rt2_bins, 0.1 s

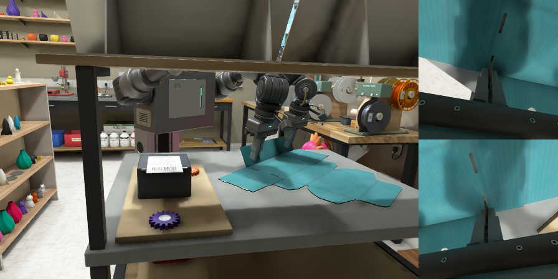R 606 -125 48, -20 0 -98, 2 -100 -1, 3. L 599 86 51, -20 -1 -98, 3 -100 1, 3. Base. Camera 1087 -805 289, -69 69 -23, 70 72 3

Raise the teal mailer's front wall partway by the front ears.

0 132 128 124 128 128 128 255 131 128 124 128 128 128 255 128 128 128
